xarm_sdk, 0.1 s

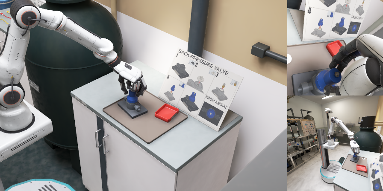R 601 -229 979, 1 -1 -100, 59 -81 1, 42, tips 22 34 176, 33 98 178, 9 98 177, -14 58 88, -31 56 80. Camera -477 -1286 2055, 60 54 -59, 68 -73 2
arm.set_servo_cartesian([601.2, -228.8, 978.9, 179.2, 0.0, 36.4])
arm.set_gripper_position(264)
arm.move_thumb(21.7, 34.4, 176.2)
arm.move_index(33.3, 98.0, 177.8)
arm.move_middle(8.9, 98.1, 177.5)
arm.move_ring(-13.9, 58.0, 87.9)
arm.move_little(-30.7, 56.2, 79.7)

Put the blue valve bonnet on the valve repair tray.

arm.set_servo_cartesian([603.1, -228.4, 979.6, 179.4, -0.6, 13.9])
arm.set_gripper_position(274)
arm.move_thumb(21.3, 33.9, 176.3)
arm.move_index(33.2, 99.4, 177.8)
arm.move_middle(9.2, 98.9, 177.7)
arm.move_ring(-13.9, 58.0, 90.9)
arm.move_little(-31.0, 57.0, 81.9)
